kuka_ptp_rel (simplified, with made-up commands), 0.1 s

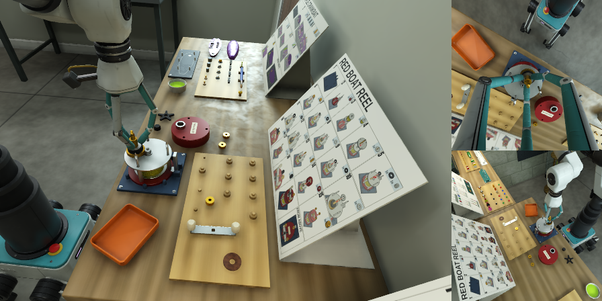R joints 133 24 -116 130 111 -63 3, 438 -9 105, 0 0 -100, -1 100 0, 19, tips 0 -15 199, 15 9 200, -13 7 200. Torso joints 260. Base. Camera 662 -470 530, -2 73 -68, 99 8 6

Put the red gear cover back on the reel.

PTP_REL {A1 0.13, A2 0.08, A3 0.19, A4 -0.09, A5 0.29, A6 -0.21, A7 -0.17}
GRIP(21.5)
